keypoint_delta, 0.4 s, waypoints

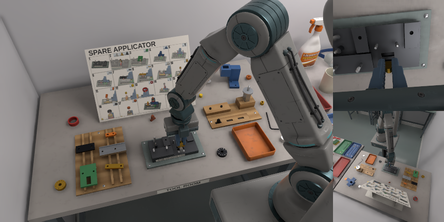R 34 812 629, 0 100 0, 97 0 23, 11. Base. Camera 1677, -2 72 69, 100 2 0

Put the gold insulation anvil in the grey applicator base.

R499511500510499503489499498 B500500500
